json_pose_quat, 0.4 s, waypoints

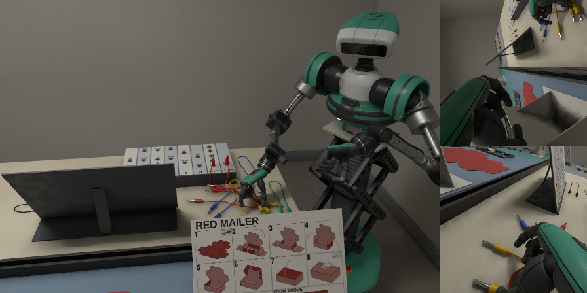R 627 -6 36, 26 36 -90, 93 -35 12, 47, tips 15 4 123, 15 89 124, 6 43 75, -10 40 67, -21 39 60. L 590 273 274, 75 30 -59, -37 93 0, 18, tips 17 -24 107, 17 -70 108, 6 -44 74, -10 -40 66, -21 -39 59. Base. Camera 1446 847 924, -54 -69 -48, -79 61 0
{"right": {"position": [0.627, -0.006, 0.036], "rotation": [0.074, -0.793, -0.565, -0.215], "gripper": 0.047, "thumb": [0.015, 0.004, 0.123], "index": [0.015, 0.089, 0.124], "middle": [0.006, 0.043, 0.075], "ring": [-0.010, 0.040, 0.067], "little": [-0.021, 0.039, 0.060]}, "left": {"position": [0.590, 0.273, 0.274], "rotation": [0.446, -0.168, 0.875, 0.084], "gripper": 0.018, "thumb": [0.017, -0.024, 0.107], "index": [0.017, -0.070, 0.108], "middle": [0.006, -0.044, 0.074], "ring": [-0.010, -0.040, 0.066], "little": [-0.021, -0.039, 0.059]}, "base": [0.000, 0.000, 0.000]}

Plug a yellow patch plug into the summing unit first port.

{"right": {"position": [0.639, -0.010, 0.025], "rotation": [0.070, -0.792, -0.567, -0.215], "thumb": [0.014, 0.004, 0.123], "index": [0.014, 0.089, 0.124]}, "left": {"index": [0.016, -0.070, 0.108], "ring": [-0.010, -0.041, 0.066], "little": [-0.021, -0.039, 0.060]}}
